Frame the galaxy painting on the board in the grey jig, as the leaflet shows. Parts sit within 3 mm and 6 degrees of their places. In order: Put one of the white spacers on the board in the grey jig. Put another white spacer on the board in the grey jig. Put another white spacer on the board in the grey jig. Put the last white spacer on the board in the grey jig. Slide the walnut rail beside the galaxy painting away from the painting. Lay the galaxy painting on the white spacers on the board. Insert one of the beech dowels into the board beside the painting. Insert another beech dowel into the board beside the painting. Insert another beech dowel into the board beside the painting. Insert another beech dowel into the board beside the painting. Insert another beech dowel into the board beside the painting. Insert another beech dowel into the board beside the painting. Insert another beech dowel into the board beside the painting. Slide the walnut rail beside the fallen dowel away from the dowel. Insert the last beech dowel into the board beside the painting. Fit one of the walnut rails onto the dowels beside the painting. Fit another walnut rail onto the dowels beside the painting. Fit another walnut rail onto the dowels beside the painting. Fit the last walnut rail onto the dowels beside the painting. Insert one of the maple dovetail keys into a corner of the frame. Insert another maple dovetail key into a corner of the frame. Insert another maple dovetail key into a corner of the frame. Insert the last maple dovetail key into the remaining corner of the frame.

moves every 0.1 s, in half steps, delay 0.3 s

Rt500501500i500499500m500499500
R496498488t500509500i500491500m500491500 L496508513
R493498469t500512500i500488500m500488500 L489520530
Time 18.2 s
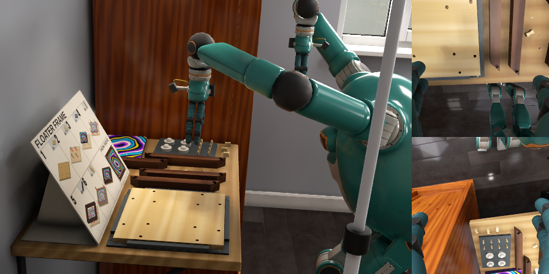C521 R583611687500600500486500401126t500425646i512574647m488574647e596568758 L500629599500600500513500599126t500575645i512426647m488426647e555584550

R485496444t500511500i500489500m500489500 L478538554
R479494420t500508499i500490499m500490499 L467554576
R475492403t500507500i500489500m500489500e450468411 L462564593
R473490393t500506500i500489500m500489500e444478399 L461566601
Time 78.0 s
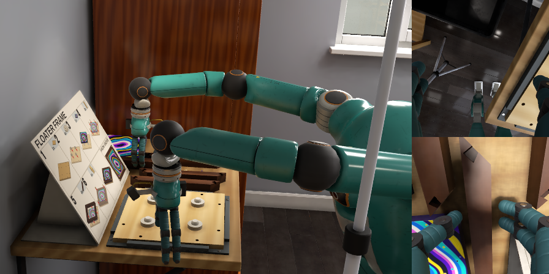C521 R456673647500600500495500400042t500470646i512529647m488529647e529612659 L486656502500600499473501596126t500575645i512426647m488426647e556598477

Rt500505500i500494500m500495500
Rt500505500i500494500m500495500
Rt500505500i500494500m500495500
Rt500500499i500499500m500495500
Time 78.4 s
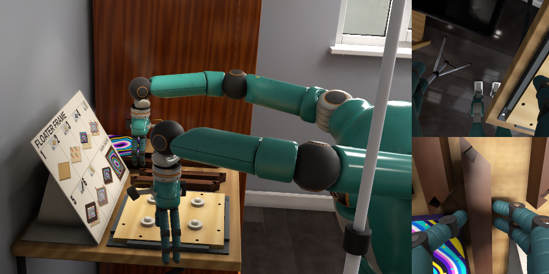C521 R456673647500600500495500400031t500475646i512523647m488524647e529612659 L486656502500600499473501596126t500575645i512426647m488426647e556598477

Rt500505498i500495498m500497499
Rt500514495i500489496m500491497
Rt500522491i500484493m500486494
R502500498t500523490i500483493m500485494
R513500494i500482493m500484494
R524498488t500522491
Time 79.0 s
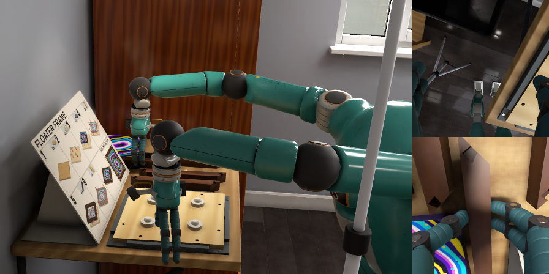C521 R456673647500600500495500400023t500479645i512519647m488519647e529612659 L486657502500600499474501596126t500575645i512426647m488426647e556598477

R534498483
R537498480498498500500
R538498482
R532500485
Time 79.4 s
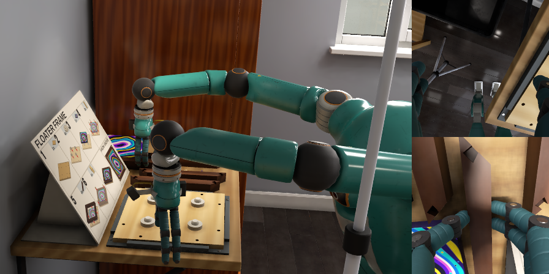C521 R460673645500600501495501400022t500480645i512519647m488519646e531611662 L486656502500600499474501596126t500575645i512426647m488426647e556598477

R517500491
hold
hold
Rt500516494i500487496m500488496 L500478502500488500500t500496500i500504500m500504500
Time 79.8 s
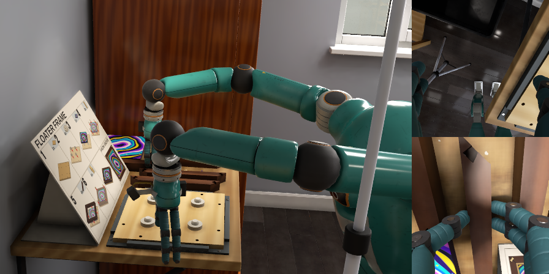C521 R467673642500600500496500400022t500480645i512519647m488519646e535610669 L486656502500600499473501596126t500575645i512426647m488426647e556598477

R500498500t500506498i500495499m500496499 L503452506500474500500t500488500i500512500m500512500
R500492500t500499500i500501500m500501500 L505426517500452500500t500488500i500512500m500512500
R500486500t500498500i500502500m500502500 L511416531500432500500t500490500i500511500m500511500
R500474500t500497500i500503500m500503500 L515424546500422502500t500498501i500501500m500501500
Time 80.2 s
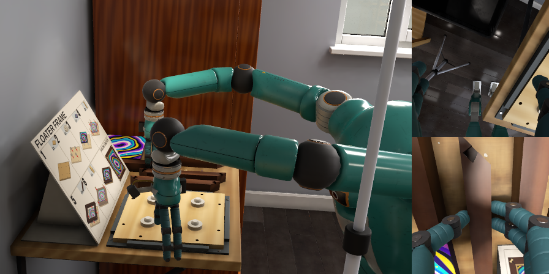C521 R467673642500600500496500400022t500479645i512519647m488519647e535610669 L486653502500600499468501595126t500573646i512429647m488429647e556598477

R502462500t500496500i500504500m500504500 L521440557500420500500t500486503i500511502m500511502
R505456493t500488500i500512500m500512500e504476499 L522458565500418500500t500501500i500502500m500502500
R512454484t500481500i500520500m500519500 L525472569500418500500t500500498
R528454457t500475500i500525499m500525500 L525484571500418502500t500503498i500499499m500499499
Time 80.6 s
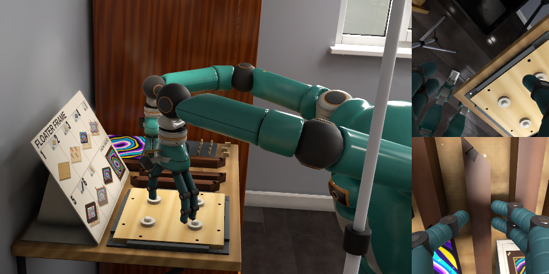C521 R467669642500600500496500400028t500476645i512521647m488522647e535609669 L489637510500600499426500567106t500562646i512439647m488439647e557589482

R546460430t500473500i500528499m500527499 L526494573502416500500t500483500i500513500m500513500
R557470410t500477500i500524499m500525499 L526496573502416500500t500499499i500499499m500499499
R564484403 L526498575500418502500
R567494400 L528500577500416502500e504476540
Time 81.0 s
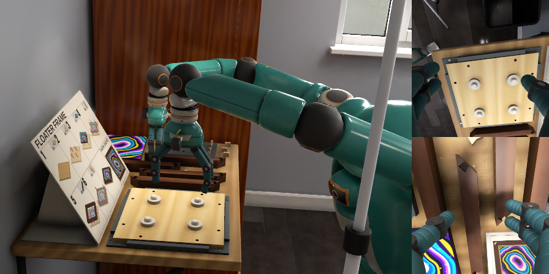C521 R471659635500600500496500400070t500455646i512542647m488542647e536604669 L494632525500600499401500513099t500559646i512443647m488443647e558583488

R567496400i500503500e487490480 L529500581502418502500t500504500e503476546
R566500403m500501500e482490473 L530500588502420500500
R559498410e479494469 L530498590502424500500
R547504428e479500471 L526502577500442500500
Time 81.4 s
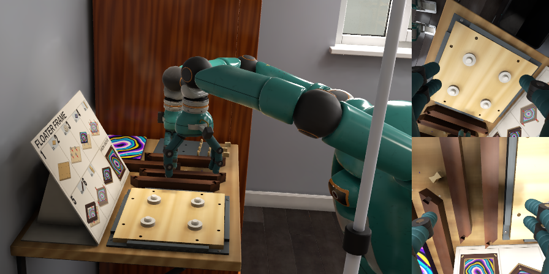C521 R485656614500600500496500400108t500437646i512562647m488563646e536602668 L500631542500600499412499453098t500558645i512443646m488443646e558579495

R533500450 L519500556500464500500
R516500475 L511500529500482500500
R505498491
hold
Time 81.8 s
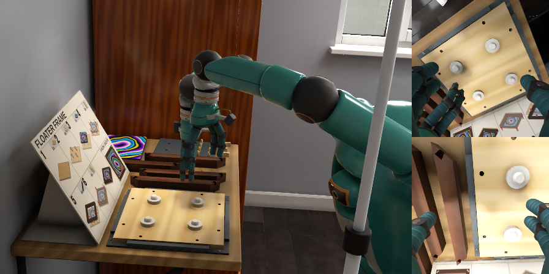C521 R496656598500600500496500400109t500436646i512563647m488563646e532601662 L505631558500600499441499419099t500559646i512442646m488442646e559575507

L500500500
hold
R494500499498502502500
R483502493497502507500
R467500485494500513500
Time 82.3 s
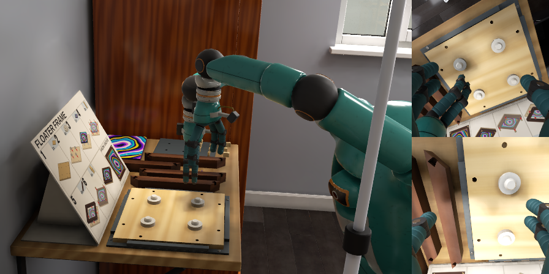C521 R498656595500600500496500400110t500436646i512563647m488563646e531601661 L506631562500600499448499415099t500559646i512442646m488442646e559575510

R450498475491500520500e494494489
R430494468488502526500e494490487
R413488463483500535500e494492485
R400480459482498541500e494494487
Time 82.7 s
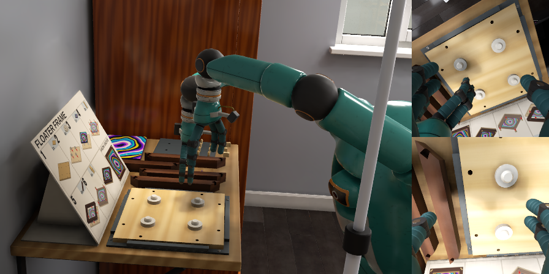C521 R496656594497600498495498400110t500436646i512563647m488563646e531601660 L506631562500600499447499415099t500559646i512442646m488442646e559575510

R390466454481494547500e491492481
R381454452482490553500e491492479
R377440450483486559500e490492477
R380424446484482563500e490490475
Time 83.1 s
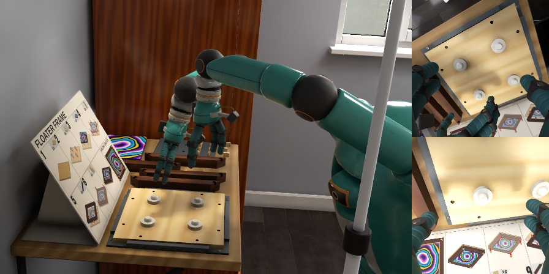C521 R476654585472595487498485401110t500436646i512563647m488563646e529599657 L506631562500600499447499415099t500559646i512442646m488442646e559575510

R390410444488478567500e492488475
R406400442492472568500e492488473
R422394439497468569500e492490473
R441394436501464569500e494486473
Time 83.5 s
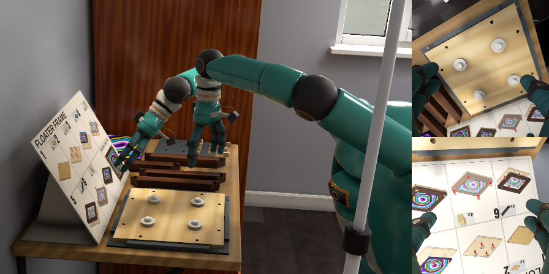C521 R449641574439574471516476404110t500436646i512563647m488563646e527598651 L506631562500600499447499415099t500559646i512442646m488442646e559575510

R463396433504460566500e494488473
R483408432512458561500e496488472
R500426433517456556500e498488474
R515434439518456552500e496484472
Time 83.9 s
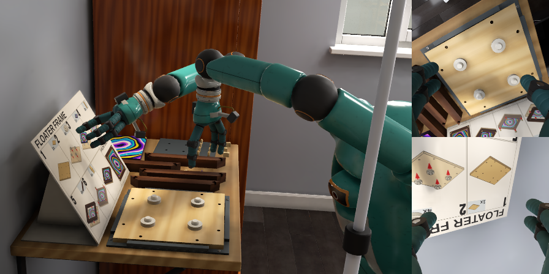C521 R433621562421541455543485411110t500436646i512563647m488563646e526595645 L506631562500600499447499415099t500559646i512442646m488442646e559575510

R524452444521460545500
R529472451524462539500
R530482459524466535500
R529492467523470529500
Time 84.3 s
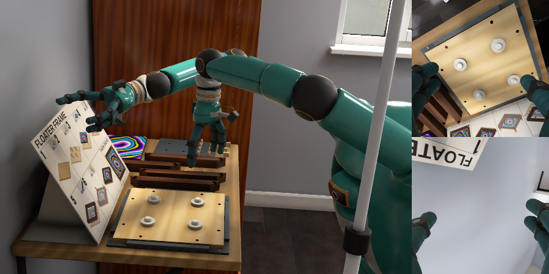C521 R430602547427512433568517429110t500436646i512563647m488563646e525591639 L506631562500600499447499415099t500559646i512442646m488442646e559575510

R526500474522474523500
R522502482517480518500
R516504487514484512500
R511504492509490507500
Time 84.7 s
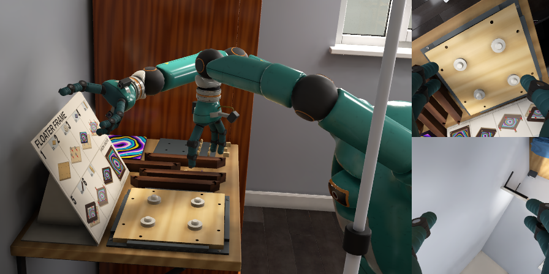C521 R438596536447508416575551458110t500436646i512563647m488563646e524589634 L506631562500600499447499415099t500559646i512442646m488442646e559575510

R506502497505496503500
hold
hold
hold
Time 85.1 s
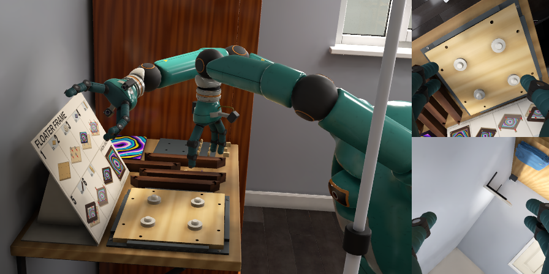C521 R442596533457512411574562473110t500436646i512563647m488563646e525587631 L506631562500600499447499415099t500559646i512442646m488442646e559575510

R502500500500498502500
R506502497505494505500
R513506494514488510500
R523510490520480513500e500494488
R529516491527476518500e498494486
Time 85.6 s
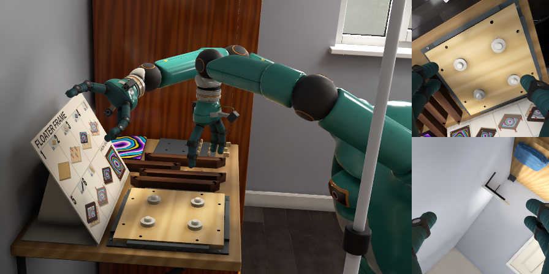C521 R442597533457513410573563474110t500436646i512563647m488563646e525587632 L506631562500600499447499415099t500559646i512442646m488442646e559575510

R532526495536470521500e503490481
R535534505544466522500e502486475
R535544519550466521500
R534548535555466518500
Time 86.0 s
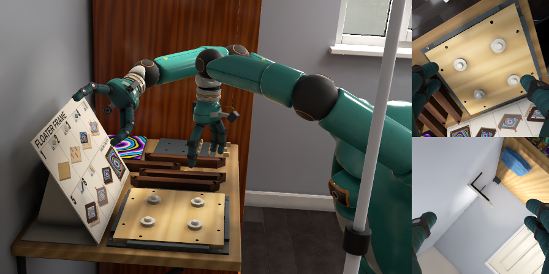C521 R447599531468522408569572493110t500436646i512563647m488563646e525586630 L506631562500600499448499415099t500559646i512442646m488442646e559575510

R529548554561466515500
R525544571567470512500
R520536588568474510500
R518524600567480504500e508482472
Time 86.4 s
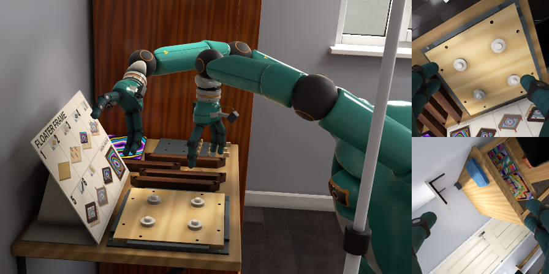C521 R455609535485551415553577536110t500436646i512563647m488563646e526582625 L506631562500600499447499415099t500559646i512442646m488442646e559575510

R515510607567486500500e508488474
R514496605562492498500 L500500500
R517482597554496498500
R517480584548500495500
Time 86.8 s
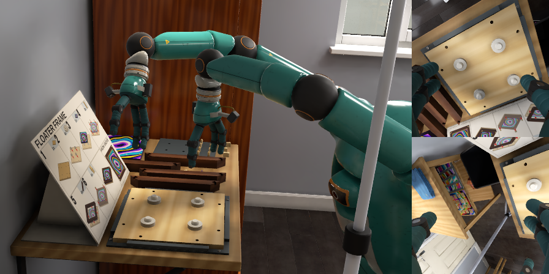C521 R459617551494581442538556574110t500436646i512563647m488563646e528577619 L506631562500600499447499415099t500559646i512442646m488442646e559575510

R515476571540502494500
R512480551528502496500
R509484533518502497500
R507492517
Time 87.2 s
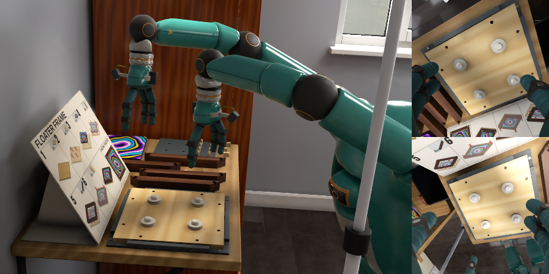C521 R463615577498599485534515593110t500436646i512563647m488563646e530574615 L506631562500600499447499415099t500559646i512442646m488442646e559575510

R503498504504500499500
hold
hold
hold
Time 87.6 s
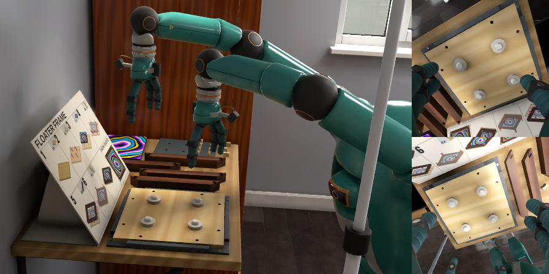C521 R465612585500600499536501593110t500436646i512563647m488563646e531572613 L506631562500600499447499415099t500559646i512442646m488442646e559575510

B502498497
B510493489
B520487477
B531479465
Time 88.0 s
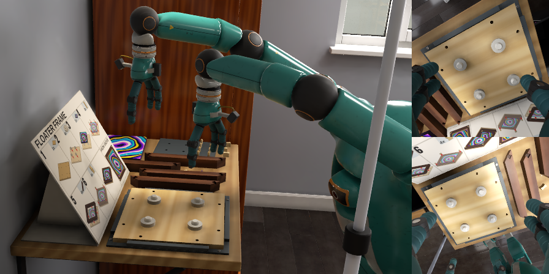C521 R465612585500600500536500593110t500436646i512563647m488563646e531572612 L506631562500600499447499415099t500559646i512442646m488442646e559575510

B540472455
B546468448
B549465443
B550463441
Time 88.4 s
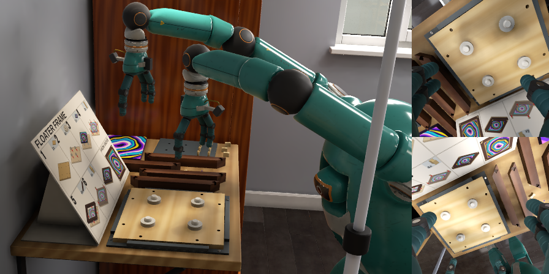C521 R458612598500600501541500591110t500436646i512563647m488563646e525572622 L498631572499600500442499418099t500559646i512442646m488442646e547575518

B550463441
B547466445
B542470451
B535476459
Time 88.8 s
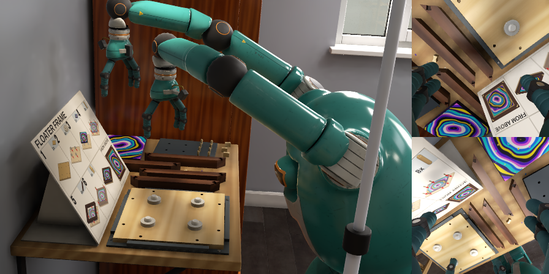C521 R439612643500600500558500582110t500436646i512563647m488563646e512572649 L474631610500600499428499431099t500559646i512442646m488442646e516575543

B526482469
B516489481
B506496493
hold
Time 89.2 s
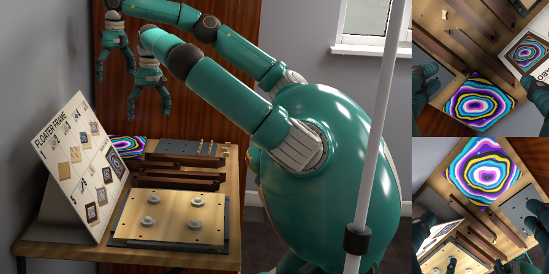C521 R432612678500600500569500573110t500436646i512563647m488563646e504572675 L461632640500600499419499441099t500559646i512442646m488442646e493575570

hold
hold
hold
hold
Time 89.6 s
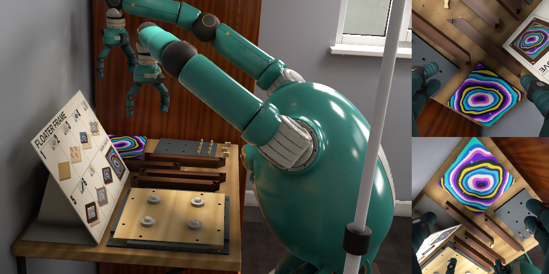C521 R432612682500600500570500571110t500436646i512563647m488563646e503572681 L460631645499600499418499443099t500559646i512442646m488442646e488575576

hold
R500502500 L500502500
R493520507 L491520509
R486544514502500502500 L479542523502500502500
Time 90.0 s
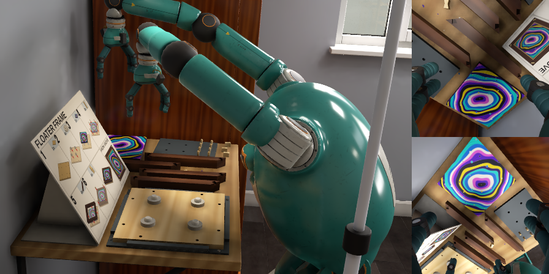C521 R431612683500600500570500571110t500436646i512563647m488563646e503572681 L460631645500600499418499443099t500559646i512442646m488442646e488575576

R475572522505500503500 L465568538505500505500
R470590529507500507500 L457586547507500507500
R465604534509502509500 L455598550509500507500
R463608534509502509500 L458596545509502507500
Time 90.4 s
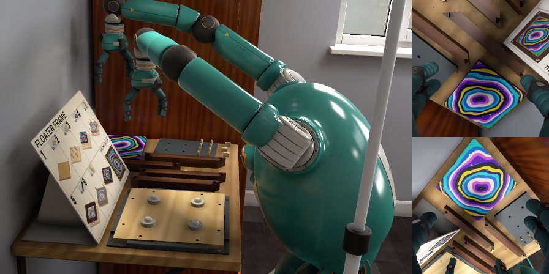C521 R429618685499600501570499571110t500436646i512563647m488563646e503574682 L457637648499600501418499443099t500559646i512442646m488442646e487578578

R463610534509500509500 L470580531507502505500
R464610532510500511500 L482558517505500503500
R468606529509500509500 L493532507
R472600527507500507500
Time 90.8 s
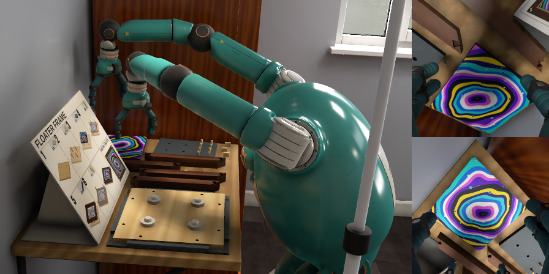C521 R423638691495600507571499570110t500436646i512563647m488563646e500582686 L449655657495600505417499444099t500559646i512442646m488442646e486593588

R480580517505500505500 L500500500500500502500
R489558510
R495530505
R498510502500500502500 L500500500
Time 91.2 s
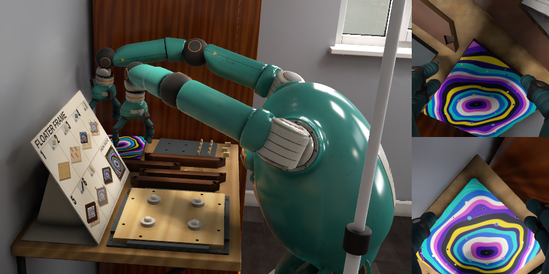C521 R415663698489598514571498570110t500436646i512563647m488563646e496594687 L446664659493600507418499443099t500559646i512442646m488442646e486599590

hold
hold
R500516498 L500512500
R498532498 L500526498
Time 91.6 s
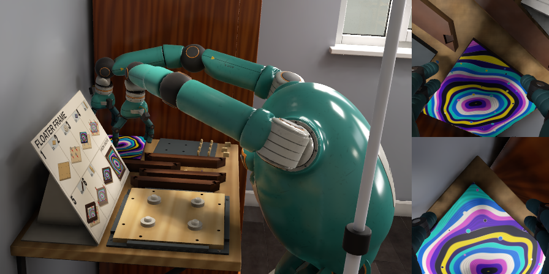C521 R414669699487598515571499570110t500436646i512563647m488563646e494599687 L446663659493599507418498443099t500559646i512442646m488442646e486598590

R498542498 L498534498
R500536500 L498532498502498498500
R500520500 L500532500
R500506500 L500532500
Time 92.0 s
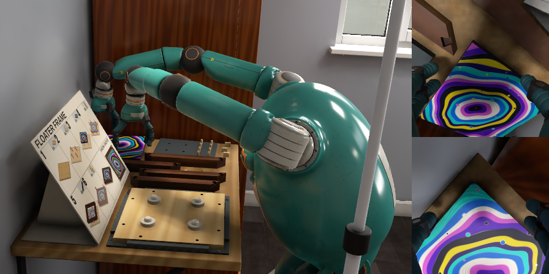C521 R414673699487598515571499570110t500436646i512563647m488563646e494601687 L446667659493599507417498444099t500559646i512442646m488442646e486600590

L500530500
L500528500
L500516500
hold
